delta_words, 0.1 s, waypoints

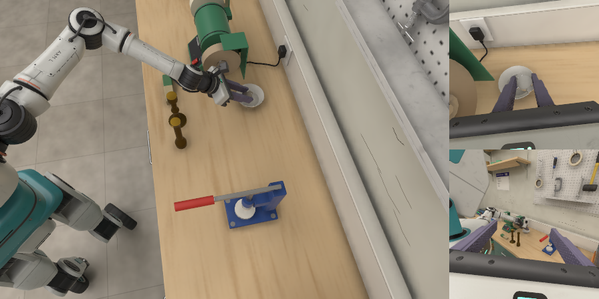R -453 422 -74, 58 7 81, 80 11 -59, 128. L 101 839 612, 72 65 24, 32 -1 -95, 36. Camera 916, 2 91 42, 100 -2 0

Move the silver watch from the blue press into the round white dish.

R right 0 L left 2 up 2 away 22 ccw 4 close 10
